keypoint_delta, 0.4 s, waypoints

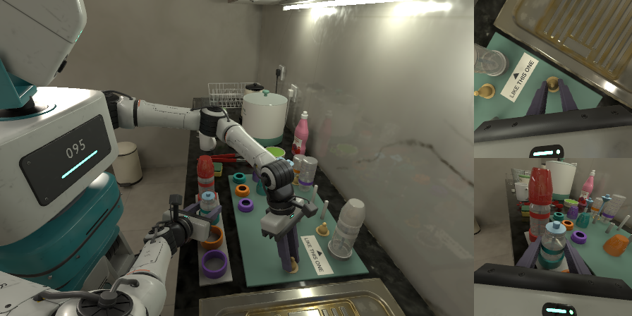R -76 532 581, 32 37 88, 94 0 -34, 55. L 159 561 407, 22 96 -20, -68 0 -73, 27. Base. Camera 589, 1 51 86, 100 -3 0

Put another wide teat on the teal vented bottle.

R500499500509501496491501502 L499500500505499505495499494 B499500500
